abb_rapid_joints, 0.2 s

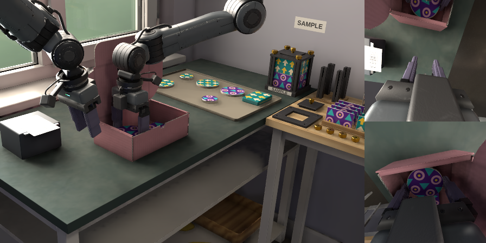R joints 4 6 -61 82 -30 -78 -1, 222 54 798, 0 -1 -100, 100 1 0, 89. L joints 12 64 -71 119 -37 -34 23, 193 222 871, 1 -26 -97, -100 -1 0, 40. Torso joints 683. Base. Camera -605 844 1330, 58 -71 -40, -76 -64 4
T_ROB_R: MoveAbsJ [3.9,5.7,-60.6,82.1,-29.6,-77.8,-0.8], vmax, fine, tool0;
T_ROB_R: g_MoveTo 89.3;
T_ROB_L: MoveAbsJ [12.4,64.4,-71.3,119.0,-37.2,-34.3,23.4], vmax, fine, tool0;
T_ROB_L: g_MoveTo 40.3;
Set_torso [682.6];
Set_base [0.0,0.0,0.0];

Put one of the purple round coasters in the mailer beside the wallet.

T_ROB_R: MoveAbsJ [5.9,5.7,-63.4,77.1,-27.3,-72.9,-0.9], vmax, fine, tool0;
T_ROB_R: g_MoveTo 83.5;
T_ROB_L: MoveAbsJ [12.5,64.4,-71.3,119.0,-37.2,-34.2,23.4], vmax, fine, tool0;
Set_base [-0.1,0.0,0.0];
